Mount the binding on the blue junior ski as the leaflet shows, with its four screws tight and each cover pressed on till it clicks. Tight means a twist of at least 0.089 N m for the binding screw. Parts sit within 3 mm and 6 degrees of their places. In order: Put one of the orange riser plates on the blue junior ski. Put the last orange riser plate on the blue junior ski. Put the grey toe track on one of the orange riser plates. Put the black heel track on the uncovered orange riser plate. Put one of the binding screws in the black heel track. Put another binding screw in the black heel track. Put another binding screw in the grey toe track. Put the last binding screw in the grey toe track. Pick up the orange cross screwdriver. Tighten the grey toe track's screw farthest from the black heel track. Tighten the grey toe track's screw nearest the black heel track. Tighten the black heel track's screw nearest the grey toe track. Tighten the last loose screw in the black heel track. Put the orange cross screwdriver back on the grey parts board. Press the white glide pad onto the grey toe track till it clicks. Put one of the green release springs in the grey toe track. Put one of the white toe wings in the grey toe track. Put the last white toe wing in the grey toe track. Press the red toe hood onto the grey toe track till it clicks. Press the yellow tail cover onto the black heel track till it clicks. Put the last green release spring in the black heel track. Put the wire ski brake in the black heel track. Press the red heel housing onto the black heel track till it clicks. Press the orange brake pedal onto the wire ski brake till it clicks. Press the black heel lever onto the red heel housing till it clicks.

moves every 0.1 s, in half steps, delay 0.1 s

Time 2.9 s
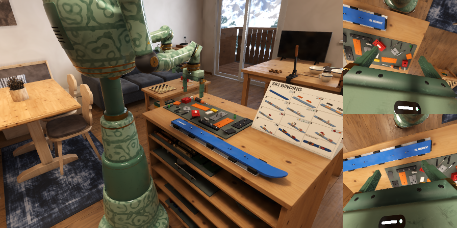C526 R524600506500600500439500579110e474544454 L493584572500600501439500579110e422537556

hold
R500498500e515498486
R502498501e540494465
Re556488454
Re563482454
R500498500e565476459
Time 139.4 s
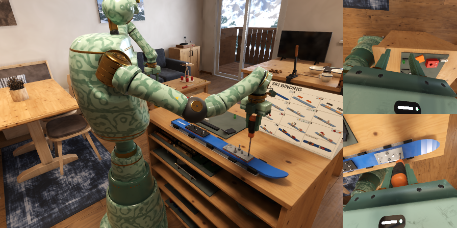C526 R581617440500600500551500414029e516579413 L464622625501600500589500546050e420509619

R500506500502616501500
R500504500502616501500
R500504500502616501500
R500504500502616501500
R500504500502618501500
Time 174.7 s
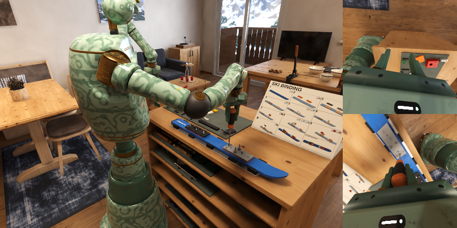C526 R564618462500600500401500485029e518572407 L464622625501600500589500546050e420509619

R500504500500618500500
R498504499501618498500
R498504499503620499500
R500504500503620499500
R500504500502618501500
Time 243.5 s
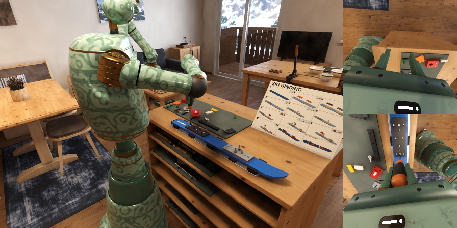C526 R522618517500600500442500419029e521568445 L464622625501600500589500546050e420509619

R500500500498386499500
R498500499500386500500
R498500499501388498500e486532506
R498500499501388498500
R500500500498388499500
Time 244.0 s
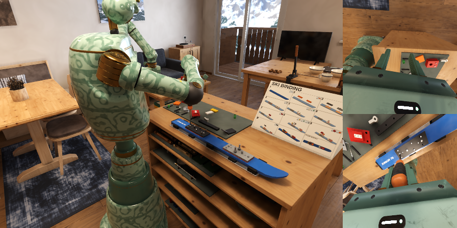C526 R522618517500600500543500410029e518576446 L464622625501600500589500546050e420509619

R499498502498386499500e483528512
R497498501500386500500e485524508
R498500499500396500500e495510502
R499500497501436498500
R498502499500478500500
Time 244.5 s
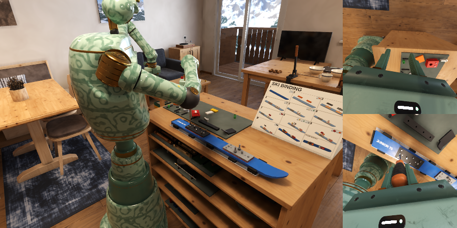C526 R522618517500600500599500488029e514581448 L464622625501600500589500546050e420509619

R500508500500496500500
R500512500
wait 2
R501504498
hold
R500504500500508500500
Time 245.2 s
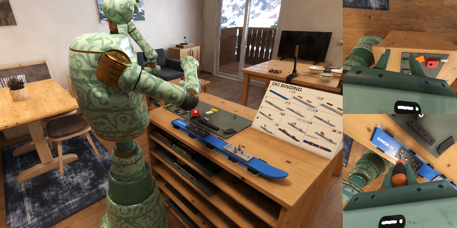C526 R521619517500600500600500492029e514583448 L464622625501600500589500546050e420509619

R500504500500548500500
R500504500500590500500
R500504500500610500500e513480493
R500504500500614500500
R500504500500614500500
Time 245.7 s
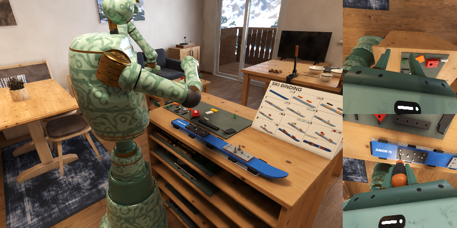C526 R522619517500600500581500441029e516579447 L464622625501600500589500546050e420509619

R501504498502614501500e511480492
R501504498502614501500
R500504500502612501500
R500504500500592500500
R500504500500572500500
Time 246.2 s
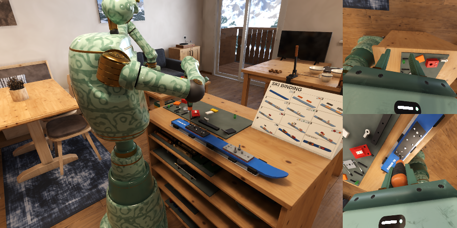C526 R522619517500600500488500401029e519572445 L464622625501600500589500546050e420509619

R500504500500564500500e503494499
R500504500502562501500
R500504500502560501500
R498504499501560498500
R497504501501560498500
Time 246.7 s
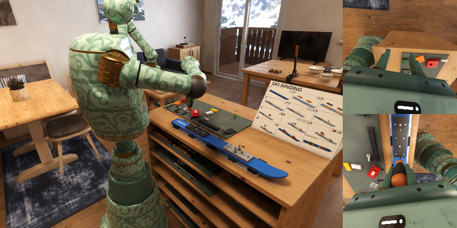C526 R522619517500600500433500425029e521568445 L464622625501600500589500546050e420509619

R500504500502560501500
R500504500502562501500
R500504500502562501500
R499504502502560501500e501496498
R499504502502560501500
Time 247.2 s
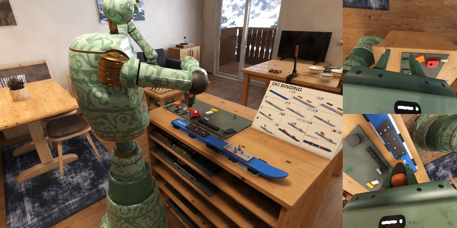C526 R522619517500600500404500473029e522564445 L464622625501600500589500546050e420509619

R497504501503560499500
R498504499503560499500
R500504500502562501500
R500504500502562501500
R499504502502560501500
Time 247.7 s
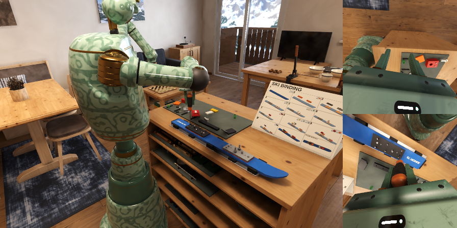C526 R521619517500600500404500528029e523560445 L464622625501600500589500546050e420509619

R499504502502560501500
R499504502502562501500e502494501
R499504502502562501500
R499504502502560501500
R497504501503558499500
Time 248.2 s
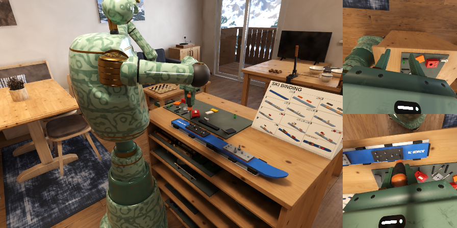C526 R521620517500600499433501575029e524556445 L464622625501600500589500546050e420509619

R500500500500478500500
hold
hold
hold
hold
R500498500500510500500
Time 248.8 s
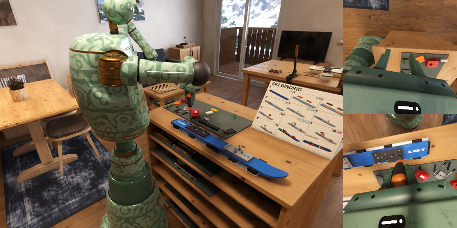C526 R521620517500600499434500575029e524556445 L464622625501600500589500546050e420509619

R500498500500518500500
R500498500500512500500
R498498499
R498494499
R500490500
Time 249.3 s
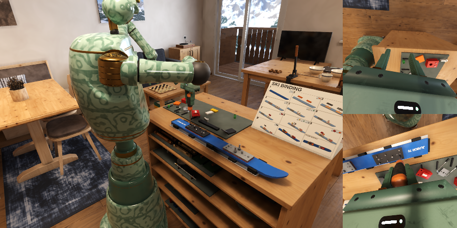C526 R521619517500600499441501581029e524555446 L464622625501600500589500546050e420509619

R500492500
hold
hold
L502500496
L509506482496502500500
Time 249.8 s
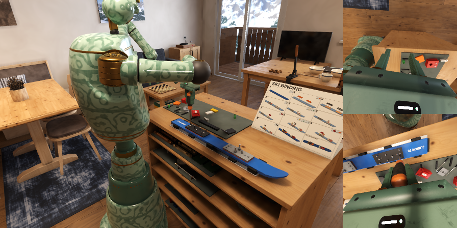C526 R522618517500600499441501581029e524554446 L464622625501600500589500546050e420509619

L523512458490504502500e506528514
L539516430483506503500e509546522
L551518407479508503500e513568529
L560512389476512504500e513586531
L564500380475514501500e520600528
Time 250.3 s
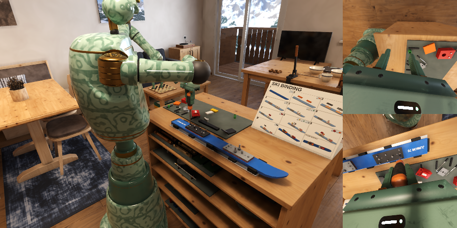C526 R522618517500600499441501581029e524554446 L473626608498599486591508540050e423519623

L564488377477512497500e516610521
L560476385480510495500e517612515
L556464401481510493500
L548458421485506490500e513608496
L544458439488502487500e513600488
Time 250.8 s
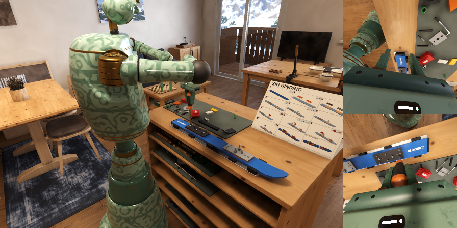C526 R522618517500600499441501581029e524554446 L490620578499595468595511529050e427548628

L535462457493498487500e510586485
L527468473495496488500e506568483
L517476484496496491500e503548486
L509486491e503530490
Le503514495
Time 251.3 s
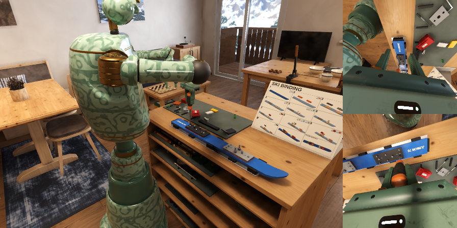C526 R522618517500600499441501581029e524554446 L498611570509592463595503530050e429569625

hold
L500500500
hold
R498498499
R498492499
R499484497
R499482497
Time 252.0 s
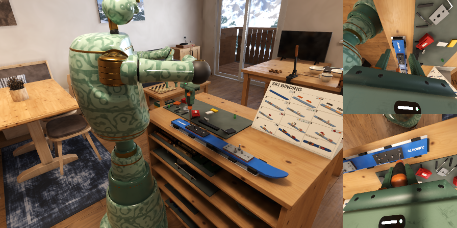C526 R521618517500600499441501581029e524554446 L498611570509592462595503530050e430571624

R499486497503502499500 L501498498500500500504
R500488496504510500500 L507498486498502499500
R503486490508516502500 L517496470495502497500
R505486485513520504500 L530494448488504496500
R506486479518522504500e505514445 L543494428487506496500
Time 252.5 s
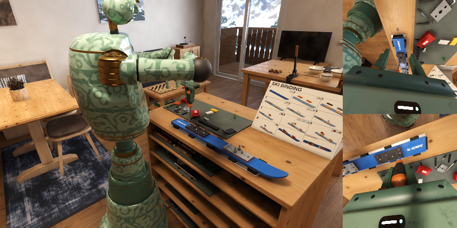C526 R522614516500600503446498584029e525551442 L500610567509591461596503529054e433573623

R509488473524520505500 L552492414485506495500
R513490469528520507500 L555490409483508494500e577562449
R515492470530520511500 L555490407481508493500e574558441
R515496470532520512500 L555492407481506493500e569550438
R519500471532520512500 L555492409480506495500e566544435
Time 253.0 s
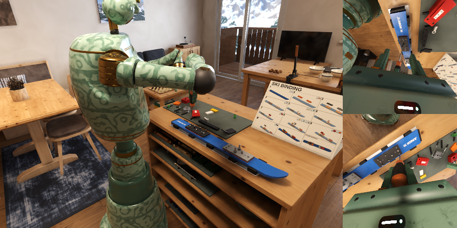C526 R524611509496596526465474590029e525558422 L514609544510584447597503522054e452589611

R521502475532520512500 L554490411480508495500e562540430
R521506479531518513500 L550490413483506494500
R520506483529518514500 L547492419484506492500
R517506484524518514500 L538494437487504496500
R513506484521518515500 L526496457490502497500
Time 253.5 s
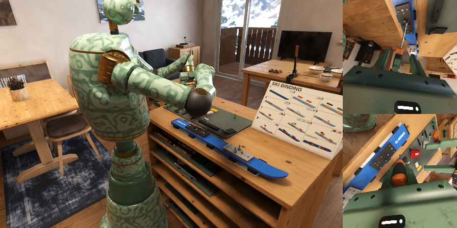C526 R530612503492584554486446583029e517569403 L528606520509574433599501515054e469598593

R507504490514516516500 L514504471495500497500
R505498498508514515500 L504516478
R504496502504510509500 L503524477e494522472
L503530472
R499500497 L503530468
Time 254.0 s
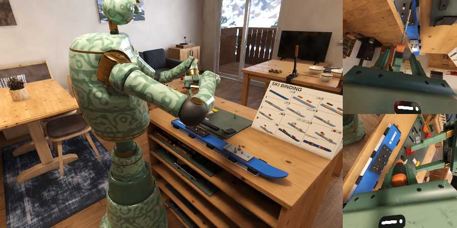C526 R532613501490576565505436576029e513573397 L532609511509571430599500513054e472602585

L502530470
L504526475
R499498502 L502522479
L500512487
L500504496500500500460
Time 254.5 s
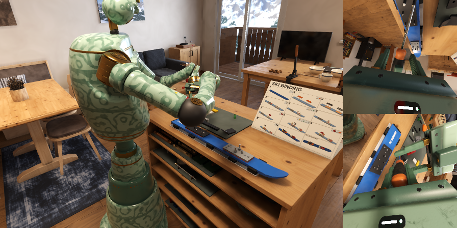C526 R533613501490576565505435576029e513573397 L533617503509571430599500514054e472606578

L500500500500500500460
L499498502500500500460
L498498499500500500490
L498498499500500500490
L496498498498500499490
hold
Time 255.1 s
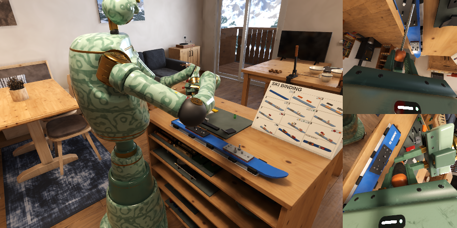C526 R532613501490575565505435576029e513573397 L533617503510571430599500514025e472606578

L497498501
hold
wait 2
R500498500500502500525
hold
R500500500
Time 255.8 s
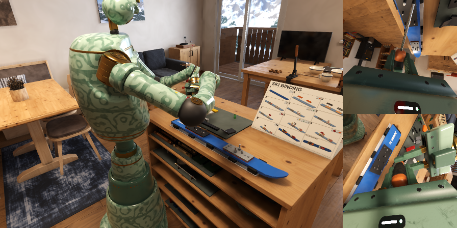C526 R532613501490576564505436576034e513573397 L533617503510570430599500514025e471606578

hold
R500494496
R501482485
R502470474
R503462468
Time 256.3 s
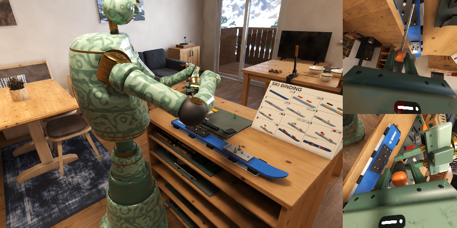C526 R533611499491576565505436576054e513572396 L533617503510570430599500514025e471606578

R503456459
R502456452498498499500
R495464439494498499500 L498496499506500501500
R485476423485500499500 L499490502519500503500
R477488408479502498500 L497482505536502504500
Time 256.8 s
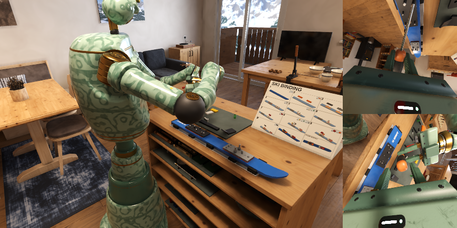C526 R533601487491577563505437578054e509565386 L533617503510571431599500514025e472606578

R471500401477500497500 L496472512555502507500e587424501
R470504395475500496500 L496464516569500510500e603394491
R470504395472500497500 L498458517572500512500e607370478
R470504395472500497500 L498460517564500510500e589372470
R467506396472500497500 L499468515548500506500e560398470
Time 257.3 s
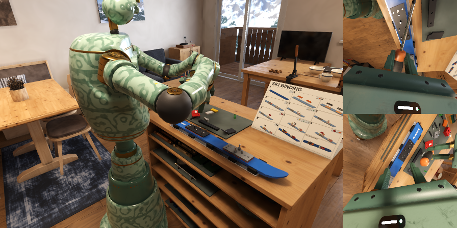C526 R526599460494589545504455589054e497555371 L533610506503597475599500514025e494583577

R467504396472502497500 L499478511531500504500e534434477
R467502396472502497500 L497490505514500503500
R470502395471500499500
R470502395471500499500
R469504397472500497500
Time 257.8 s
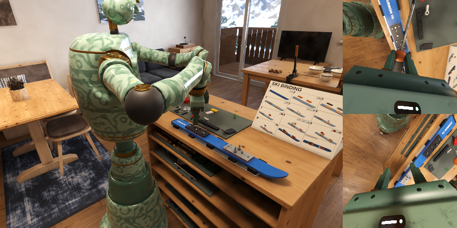C526 R518600432498597523504477597054e480548359 L532605508500600500599500514025e503568572

R471502402474502498500
R475502416477502497500
R482500437483500498500
R488500461488500501500
R495500484
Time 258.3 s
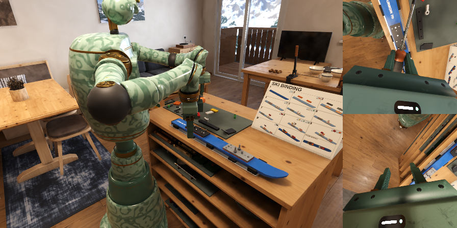C526 R511600409501600503504497600054e463544354 L532605508500600500599500514025e503568572

hold
hold
R498500499
B503496492
B509487476
